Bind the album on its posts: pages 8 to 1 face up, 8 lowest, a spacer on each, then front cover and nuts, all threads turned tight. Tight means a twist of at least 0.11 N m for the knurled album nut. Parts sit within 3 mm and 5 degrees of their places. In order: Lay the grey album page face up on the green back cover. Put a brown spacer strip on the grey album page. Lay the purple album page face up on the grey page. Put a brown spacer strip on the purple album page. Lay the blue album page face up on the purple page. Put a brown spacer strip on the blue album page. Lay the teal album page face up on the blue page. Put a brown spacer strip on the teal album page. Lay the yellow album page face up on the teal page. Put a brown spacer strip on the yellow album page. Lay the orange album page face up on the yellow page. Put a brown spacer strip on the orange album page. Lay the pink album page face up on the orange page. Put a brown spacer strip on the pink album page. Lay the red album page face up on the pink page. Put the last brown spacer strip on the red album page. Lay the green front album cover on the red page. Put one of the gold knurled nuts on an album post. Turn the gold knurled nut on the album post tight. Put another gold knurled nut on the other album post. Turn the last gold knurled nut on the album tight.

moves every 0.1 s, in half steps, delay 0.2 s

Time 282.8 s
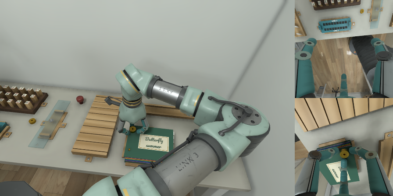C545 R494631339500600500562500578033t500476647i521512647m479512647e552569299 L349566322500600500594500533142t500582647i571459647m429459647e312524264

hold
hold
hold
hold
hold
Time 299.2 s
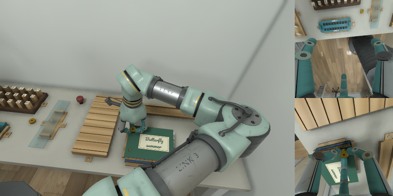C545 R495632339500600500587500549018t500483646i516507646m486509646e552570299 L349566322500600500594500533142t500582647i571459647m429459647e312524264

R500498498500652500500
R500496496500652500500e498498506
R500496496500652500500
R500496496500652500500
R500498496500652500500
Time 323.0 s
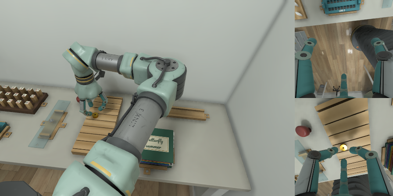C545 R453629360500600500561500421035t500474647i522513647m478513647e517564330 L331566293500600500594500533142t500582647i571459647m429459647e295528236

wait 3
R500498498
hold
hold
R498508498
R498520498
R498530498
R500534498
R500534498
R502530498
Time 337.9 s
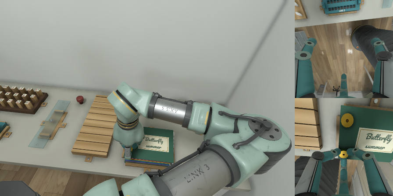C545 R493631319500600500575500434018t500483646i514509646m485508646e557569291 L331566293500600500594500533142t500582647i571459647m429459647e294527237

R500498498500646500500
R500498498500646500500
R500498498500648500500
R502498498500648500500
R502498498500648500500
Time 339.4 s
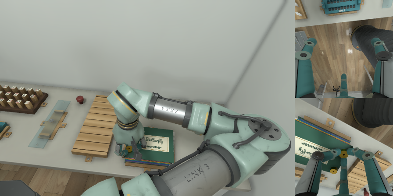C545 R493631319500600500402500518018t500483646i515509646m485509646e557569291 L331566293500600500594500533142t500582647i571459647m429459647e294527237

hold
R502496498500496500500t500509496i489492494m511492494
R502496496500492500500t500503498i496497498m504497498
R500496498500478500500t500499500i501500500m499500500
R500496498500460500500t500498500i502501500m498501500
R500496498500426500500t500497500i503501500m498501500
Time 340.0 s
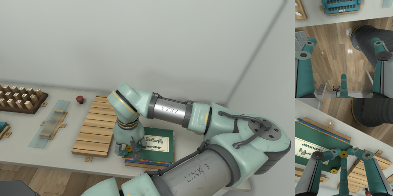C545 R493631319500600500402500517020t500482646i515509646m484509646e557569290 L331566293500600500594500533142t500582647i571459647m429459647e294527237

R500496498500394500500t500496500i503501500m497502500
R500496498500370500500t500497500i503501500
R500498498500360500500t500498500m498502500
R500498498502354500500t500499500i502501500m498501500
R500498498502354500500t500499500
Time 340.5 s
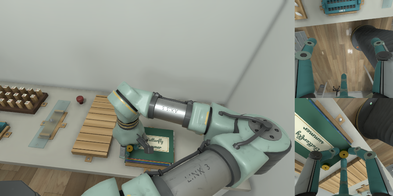C545 R493631319500600500412500452029t500477646i519511646m480511646e557569290 L331566293500600500594500533142t500582647i571459647m429459647e294527237

R500498498502352500500m499501500
R500498498500352500500t500499500
R500498498500352500500
R500498498500352500500
R500496498500352500500
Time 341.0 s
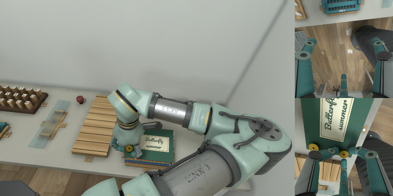C545 R493631319500600500482500402032t500476646i521512646m479512646e557569290 L331566293500600500594500533142t500582647i571459647m429459647e294527237

R500496498502352500500
R500496498502352500500
R498498498502352500500
R500498498500352500500
R500498498500352500500
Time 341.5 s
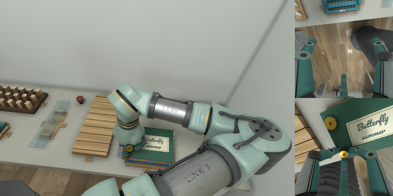C545 R493631319500600500572500431032t500476646i521512646m479512646e557569290 L331566293500600500594500533142t500582647i571459647m429459647e294527237

R500498498500354500500
R500498498502354500500
R500498496502352500500
R500496496502352500500
R500496498500352500500
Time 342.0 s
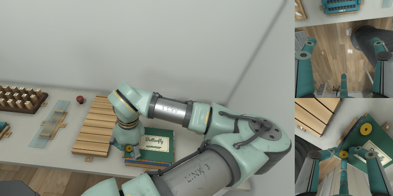C545 R493631319500600500598500522032t500476646i521512646m479512646e557569290 L331566293500600500594500533142t500582647i571459647m429459647e294527237

R500496498500352498500
R500498498500352498500
R500498498500360500500
R500498498500396500500
hold
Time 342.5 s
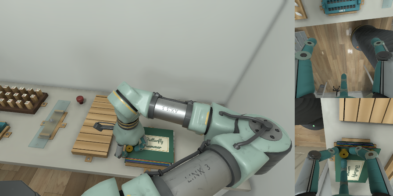C545 R493631319500600500535500594032t500476646i521512646m479512646e557569290 L331566293500600500594500533142t500582647i571459647m429459647e294527237

hold
hold
hold
hold
R500498498500502500500t500503500i497498500m503498500
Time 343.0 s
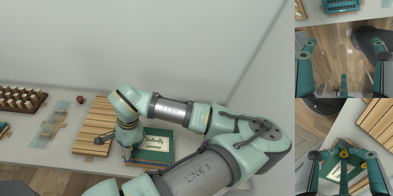C545 R493631319500600500500500600032t500476646i521512646m479512646e557569290 L331566293500600500594500533142t500582647i571459647m429459647e294527237

R500498498500506500500t500504500i496498500m504497500
R500498498500510500500i496498500
R500498498500510500500t500504500i496498500m504498500
R500498498500510500500t500504501i496497500m504498500
R500498498500514500500t500504501i500499500m504498500
R500498498500524500500t500501499i496498498m503498498
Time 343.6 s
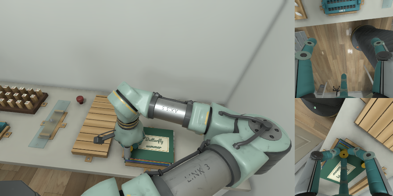C545 R493631319500600500505500600022t500481647i517510647m484509647e557569290 L331566293500600500594500533142t500582647i571459647m429459647e294527237

R500500498500540500500t500506496i490495495m509494495
R500500498500572500500t500510494i484492491m514491491
R500498498500604500500t500508496i488494494m510493494
R500498496502630500500
R500498496502642500500
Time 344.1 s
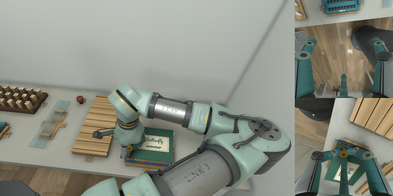C545 R493631319500600499538501593019t500482646i515509646m486509646e557569290 L331566293500600500594500533142t500582647i571459647m429459647e294527237

R500498496500646500500
R500498498500646500500t500509496i487493494m511492494
R500498498500646500500t500510496i486492493m513491493
R500498498500646500500t500509496i487493494m511492494
R500498498500646500500t500510495i486493493m512491493
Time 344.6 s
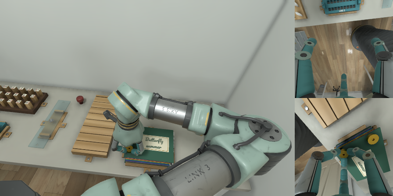C545 R493632319500600500597500523019t500482646i515508646m486509646e557569290 L331566293500600500594500533142t500582647i571459647m429459647e294527237

R500498498500648500500t500512495i485492492m514490492
R500498498500648500500
R500498498500648500500t500508497i490495495m509493495
R500498498500646500500t500508496i489494494m510492494
R500498498500646500500t500510495i487493493m512491493
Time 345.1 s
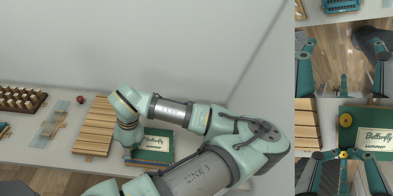C545 R493632319500600500573500432019t500482646i515509646m485509646e557570290 L331566293500600500594500533142t500582647i571459647m429459647e294527237

R500498498500646500500t500511494i486492492m513490492
R500498498500648500500t500508496i490494495m509493495
R500498498500648500500
R500498498500648500500t500508497
R500498498500646500500t500509496i488493494m511492494
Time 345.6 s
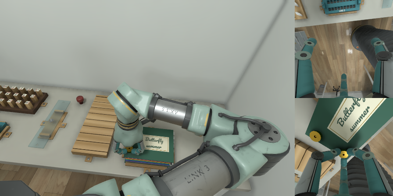C545 R493632319500600500484500401019t500482646i515509646m485509646e557570290 L331566293500600500594500533142t500582647i571459647m429459647e294527237

R500498498500646500500t500508497i490494495m509492495
R500498500500646500500
R500498500500648500500
R502498500500648500500t500509496m510492495e500496504
R502498498500640500500t500510495i488493493m512491493
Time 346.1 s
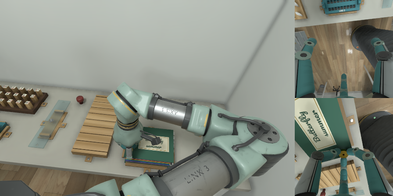C545 R493632319500600500409500458019t500482646i515509646m485508646e557571290 L331566293500600500594500533142t500582647i571459647m429459647e294527237

R502498498500604500500t500511494i486492492m514491492
Rt500512495i485491492m514490492
hold
Rt500507497i490494495m509492495
Rt500509496i489493494m511491494
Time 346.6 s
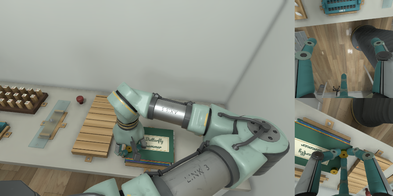C545 R493632319500600500402500521018t500483646i515509646m485509646e557570290 L331566293500600500594500533142t500582647i571459647m429459647e294527237

Rt500510495i487492493m512490493
Rt500508496i490493494m510492494
R500496498500498500500t500503499i496498499m504497499
R500496498500492500500t500499500i501500500m499500500
R500496498500478500500t500498500i502501500m498501500
R500496498500460500500t500497500i503501500m497501500
R500496498502426500500t500496500i503502500m497502500
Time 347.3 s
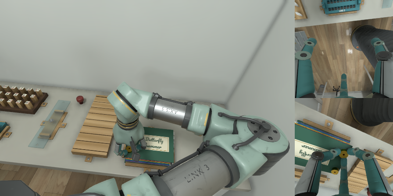C545 R493631319500600500402500520022t500481646i516510647m484509647e557570290 L331566293500600500594500533142t500582647i571459647m429459647e294527237

R500496498502394500500t500497500
R500498498502370500500t500498500i503501500m498502500
R500498498500360500500t500499500i502501500m498501500
R500498498500354500500t500499501
R500498498500354500500
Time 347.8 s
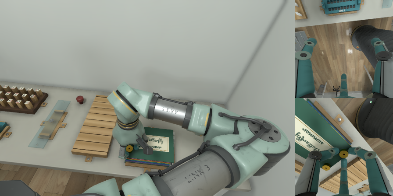C545 R493631319500600500407500463030t500477646i520512647m480512647e557570290 L331566293500600500594500533142t500582647i571459647m429459647e294527237

R500498498500352500500t500499500
R500498498500352500500
R500498498502352500500
R500498498502352500500
R500496496502352500500
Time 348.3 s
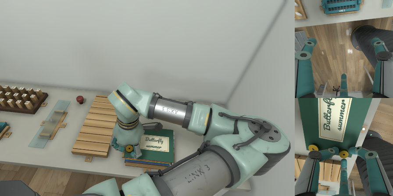C545 R493631319500600499479499402032t500476646i521512647m479512647e557570290 L331566293500600500594500533142t500582647i571459647m429459647e294527237

R500496498500352500500
R500496498500352500500
R500498498500352500500
R500498498502352500500
R500498498502352500500
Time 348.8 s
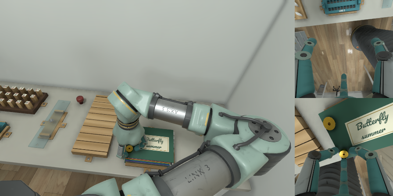C545 R493631319500600500570500429032t500476646i521512647m479512647e557570290 L331566293500600500594500533142t500582647i571459647m429459647e294527237

R500498498502354500500
R500498498500354500500
R500498498500352500500
R500498498500352500500
R500498498500352500500
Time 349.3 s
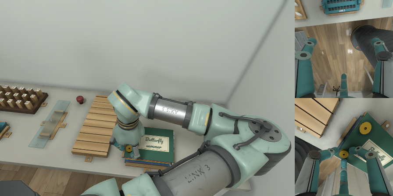C545 R493631319500600500598500519032t500476646i521512647m479512647e557569290 L331566293500600500594500533142t500582647i571459647m429459647e294527237

R500496498502352500500
R500496498502352500500
R500496498502360500500
R498498498500396500500
hold
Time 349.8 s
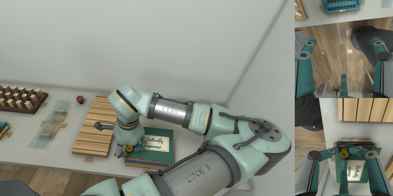C545 R493631319500600500529500596032t500476646i521512647m479512647e557569290 L331566293500600500594500533142t500582647i571459647m429459647e294527237

R498498498500474500500
R500498498
hold
hold
R502498498500504500500t500503500i496498500m504498500
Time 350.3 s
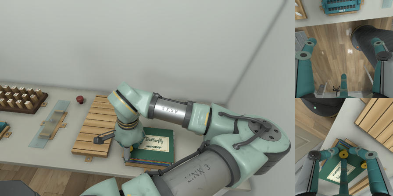C545 R493631319500600500503500600032t500476646i521512647m479512647e557569290 L331566293500600500594500533142t500582647i571459647m429459647e294527237

R502498498500508500500t500504500i496497500
R500498498500510500500t500504500i496497500m504497500
R500498498500510500500t500504500i496497500m504497500
R500498498500510500500t500504500i498499500m504497500
R500498498500514500500t500504501i500500499m502499500
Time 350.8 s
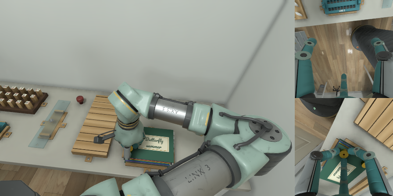C545 R493631319500600500507500600023t500480646i517510647m483509647e557569290 L331566293500600500594500533142t500582647i571459647m429459647e294527237

R500498498500524500500t500502499i495497498m504498498
R500498498500540500500t500507496i488493494m510494494
R500500498500572500500t500508495i486492493m512492493
R500498498500606500500i487494494
R500498496500630500500
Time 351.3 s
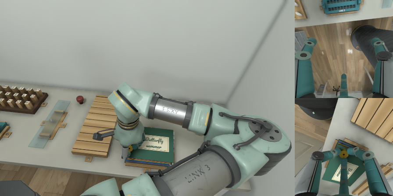C545 R493632319500600500527500596019t500482646i516508646m486509646e557569290 L331566293500600500594500533142t500582647i571459647m429459647e294527237

R500498496500640500500
R500498496500644500500
R500498498500646500500i487494494m511492494
R500498498500646500500t500510496i485493493m513491493
R500498498500648500500t500511495i483492492m514490492
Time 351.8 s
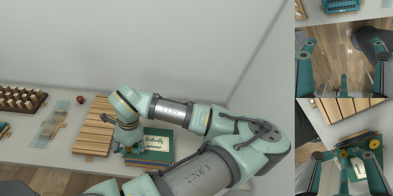C545 R493632319500600500596500529019t500482646i516508646m486509646e557570290 L331566293500600500594500533142t500582647i571459647m429459647e294527237

R500498498500648500500
R500498498500648500500i484492491m515490491
R498498498500646500500
R498498498500646500500
R498498498500646500500
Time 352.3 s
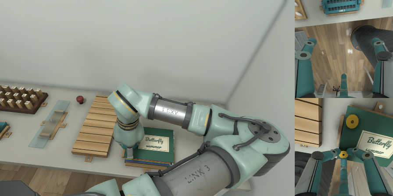C545 R493632319500600500578500437019t500482646i515508646m485508646e557570290 L331566293500600500594500533142t500582647i571459647m429459647e294527237

R500498498500648500500
R500498498500648500500
R500498498500648500500
R500498498500646500500
R500498500500646500500
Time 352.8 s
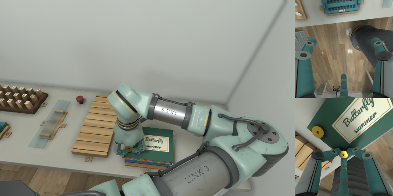C545 R493632319500600500490500400018t500482646i515508646m485508646e557571290 L331566293500600500594500533142t500582647i571459647m429459647e294527237

R500498500500646500500
R500498500500648500500
R502498498500648500500
R502498498500648500500
R502498498500646500500e500496502
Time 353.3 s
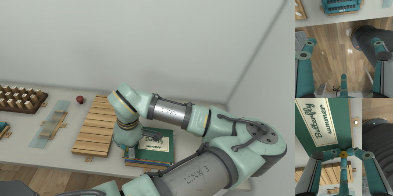C545 R493632319500600500412500453019t500482646i515508646m485508646e557572290 L331566293500600500594500533142t500582647i571459647m429459647e294527237

R502498498500640500500
R502496498500604500500
hold
hold
hold
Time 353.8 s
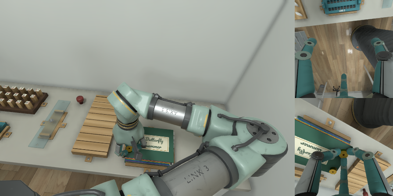C545 R493632319500600500403500524019t500482646i515508646m485508646e557571290 L331566293500600500594500533142t500582647i571459647m429459647e294526237

Rt500512494m514489491
hold
Rt500509496i488494494m511491494
R502496498500496500500t500503499i496498498m504497498
R502496498500492500500t500499500i501500500m500501500
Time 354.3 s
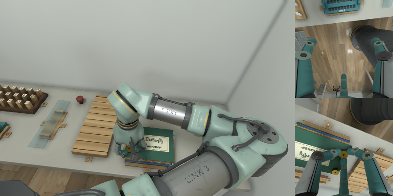C545 R493632319500600500403500525019t500482646i515509646m485508646e557571290 L331566293500600500594500533142t500582647i571459647m429459647e294526237

R500496498500478500500t500498500i502501500m498501500
R500496498502460500500t500497500i502501500m498501500
R498496498502426500500t500496500i503501500m497502500
R500498496502394500500
R500498496500370500500i503502500m497502500
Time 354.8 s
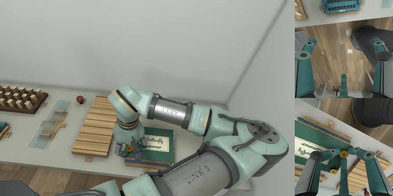C545 R493631319500600500400500507026t500479646i518510647m482510647e557571290 L331566293500600500594500533142t500582647i571459647m429459647e294526237

R500498498500358500500
R500498498500354498500t500499501m498501500
R500498498500354500500
R500498498502354500500t500499500
R500496498502352500500
